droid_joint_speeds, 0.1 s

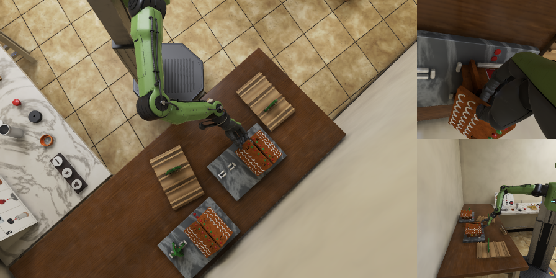R joints -45 89 102 -40 -25, 411 -611 119, 49 -86 -16, 38 37 -84, 2, tips 19 44 122, 22 62 123, 5 59 120, -12 73 122. Torso joints 779. Base. Camera 260 -776 1397, 1 16 -99, 100 -3 0

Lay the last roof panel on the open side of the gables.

[0.00, 0.01, 0.02, -0.01, 0.01, 1.00, 0.000, 0.000, 0.000, 0.000, 0.000, 0.000, 0.000, 0.000, 0.000, 0.000, 0.000, 0.000, 0.000, 0.000, 0.000, 0.00]
